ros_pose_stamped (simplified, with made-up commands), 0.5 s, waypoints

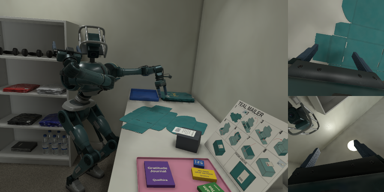R 226 -404 473, -73 46 50, -47 -88 12, 110. L 547 252 134, 31 1 -95, 2 -100 0, 110. Base. Camera 1107 -1132 502, -45 86 -25, 87 48 7
right_pose: {position: {x: 0.2259, y: -0.4036, z: 0.4734}, orientation: {x: -0.467, y: 0.172, z: 0.848, w: 0.181}}
right_gripper: {position: 0.1100}
left_pose: {position: {x: 0.5474, y: 0.2522, z: 0.1339}, orientation: {x: -0.988, y: -0.011, z: -0.157, w: 0.002}}
left_gripper: {position: 0.1100}
base: {forward: 0.0000, left: 0.0000, turn_left: 0.000}

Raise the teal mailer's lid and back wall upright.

right_pose: {position: {x: 0.2555, y: -0.3225, z: 0.5390}, orientation: {x: -0.465, y: 0.193, z: 0.741, w: 0.445}}
